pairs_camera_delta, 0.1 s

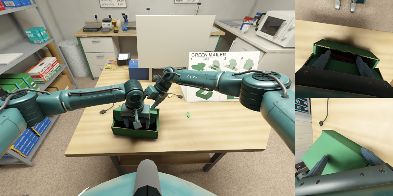R -10 44 635, -55 69 48, 72 9 69, 106. L -46 122 562, 0 70 72, -100 -5 6, 81. Base. Head 0 43. Camera 561, 0 -73 -68

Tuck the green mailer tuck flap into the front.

R: position x=+0 y=+6 z=+0 rotation rx=+1.5 ry=+0.6 rz=-2.9 grip=-1 | L: position x=-1 y=+4 z=+9 rotation rx=+2.5 ry=-0.4 rz=-0.3 grip=-1
